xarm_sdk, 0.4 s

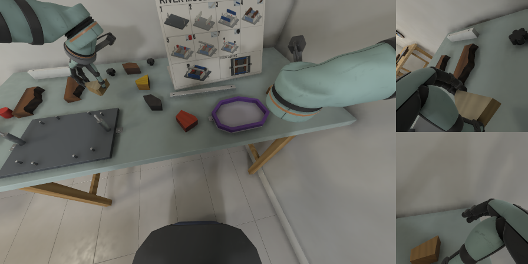R 505 -282 143, 81 -14 -57, -17 -99 0, 81, tips 13 -10 103, 18 89 104, 3 90 105. L 623 352 75, 1 0 -100, -25 -97 0, 52, tips 13 -7 105, 19 -69 105, 2 -75 105. Base. Camera 208 -1 367, 57 -2 -82, -2 -100 1
right.set_servo_cartesian([505.0, -282.2, 143.1, 179.8, -55.0, -9.8])
right.set_gripper_position(850)
right.move_thumb(12.6, -10.4, 103.3)
right.move_index(17.8, 89.0, 104.3)
right.move_middle(3.4, 89.7, 105.3)
left.set_servo_cartesian([622.6, 352.0, 74.8, -179.8, -0.3, -14.6])
left.set_gripper_position(552)
left.move_thumb(12.9, -6.7, 104.7)
left.move_index(18.8, -68.7, 105.3)
left.move_middle(2.3, -74.7, 105.4)
base.move(0.0, 0.0, 0.0)

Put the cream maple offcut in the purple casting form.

right.set_servo_cartesian([504.7, -282.5, 143.1, 179.8, -55.0, -9.8])
right.move_thumb(12.6, -10.3, 103.3)
right.move_middle(3.4, 89.6, 105.3)
left.set_servo_cartesian([603.5, 261.1, 104.1, -179.8, 0.1, -42.0])
left.set_gripper_position(395)
left.move_thumb(13.0, -21.8, 103.7)
left.move_index(17.4, -61.0, 104.7)
left.move_middle(3.8, -64.7, 104.5)
